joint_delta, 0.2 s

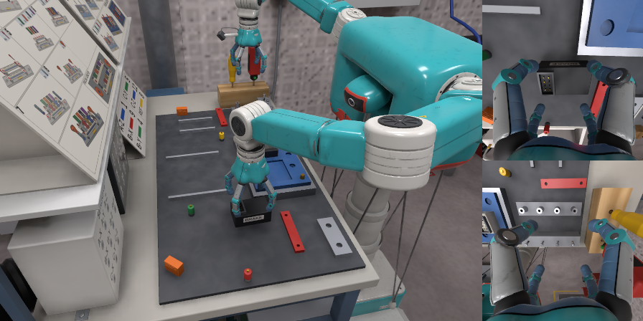R joints 94 85 -77 122 -71 88 12, 371 -310 199, 0 0 -100, -70 -71 0, 94, tips 0 -54 123, 54 0 123, 0 54 123, -54 0 123. L joints 89 52 -87 97 -84 76 -72, 477 190 73, 0 0 -100, -69 -72 0, 92, tips 0 53 123, 52 0 123, 0 -53 123, -52 0 123. Torso joints 458. Base. Camera 625 780 636, -17 -79 -60, -98 21 1

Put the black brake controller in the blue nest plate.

R500500500500500500500501t500500500i500500500r500500500 L495497498497495495502501t500501500i500500500m500500500r500500500 B500500500
